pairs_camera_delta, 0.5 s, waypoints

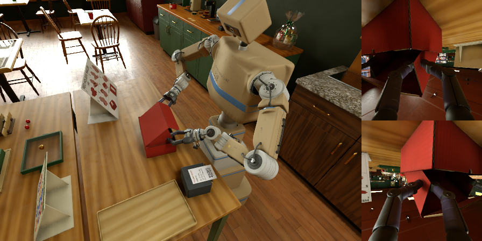R -134 -59 1143, -60 75 -27, 76 44 -48, 0, tips 0 -5 145, 0 10 148. L -61 93 973, -89 14 42, -24 64 -73, 0, tips 0 4 144, 0 -10 147. Base. Camera 825, 2 -75 -66

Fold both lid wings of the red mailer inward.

R: position x=+4 y=+2 z=+2 rotation rx=+0.5 ry=+0.2 rz=-0.3 thumb thumb_x=+0 thumb_y=-2 thumb_z=+0 index index_x=+0 index_y=+1 index_z=+0 | L: position x=+0 y=+0 z=+2 rotation rx=+0.0 ry=+0.2 rz=+0.1 thumb thumb_x=+0 thumb_y=-8 thumb_z=-3 index index_x=+0 index_y=+22 index_z=-12 | base forward=+0 left=+0 turn_left=+0.0
